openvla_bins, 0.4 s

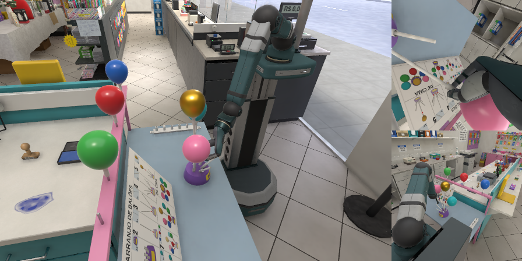R 5 100 835, -91 41 2, 36 84 -41, 1, tips 15 35 125, 16 59 126, 6 44 68. Base. Camera 673, 3 -80 -60

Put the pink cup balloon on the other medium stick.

127 130 133 128 128 128 1 128 128 128 128 128 128 128 128 128 128 128 128
